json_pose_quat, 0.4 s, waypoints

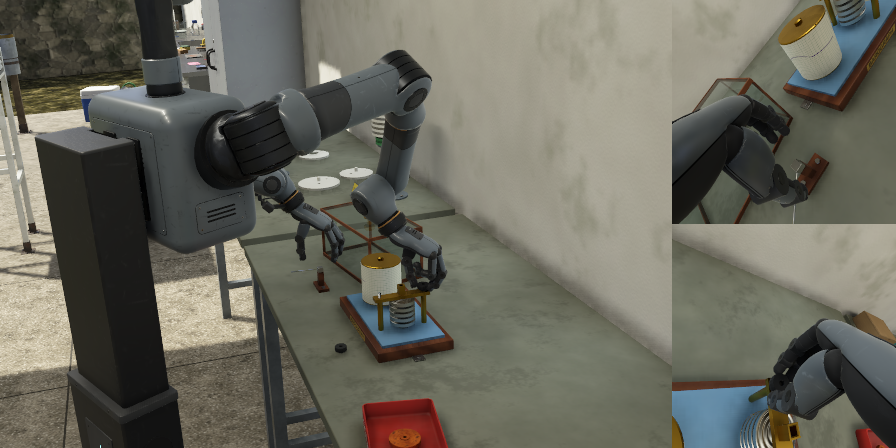R 539 -141 129, 1 0 -100, 49 -87 1, 21, tips 16 25 124, 25 63 125, 6 63 125, -13 40 66. L 548 225 92, 0 0 -100, -62 78 0, 64, tips 17 -6 124, 27 -87 125, 6 -87 124, -16 -87 121. Base. Camera -629 -1216 837, 61 71 -34, 74 -67 -6
{"right": {"position": [0.539, -0.141, 0.129], "rotation": [0.002, 0.967, 0.255, 0.002], "gripper": 0.021, "thumb": [0.016, 0.025, 0.124], "index": [0.025, 0.063, 0.125], "middle": [0.006, 0.063, 0.125], "ring": [-0.013, 0.040, 0.066]}, "left": {"position": [0.548, 0.225, 0.092], "rotation": [0.001, -0.329, 0.944, -0.001], "gripper": 0.064, "thumb": [0.017, -0.006, 0.124], "index": [0.027, -0.087, 0.125], "middle": [0.006, -0.087, 0.124], "ring": [-0.016, -0.087, 0.121]}, "base": [0.000, 0.000, 0.000]}

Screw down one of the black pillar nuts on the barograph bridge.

{"right": {"position": [0.538, -0.142, 0.128], "rotation": [0.003, 0.986, 0.165, 0.002], "gripper": 0.004, "thumb": [0.018, 0.039, 0.120], "index": [0.024, 0.053, 0.123], "middle": [0.006, 0.058, 0.123], "ring": [-0.013, 0.040, 0.064]}, "left": {"position": [0.548, 0.224, 0.091], "rotation": [0.002, -0.329, 0.944, 0.000], "gripper": 0.065, "thumb": [0.016, -0.007, 0.124], "middle": [0.006, -0.088, 0.125], "ring": [-0.016, -0.088, 0.121]}}
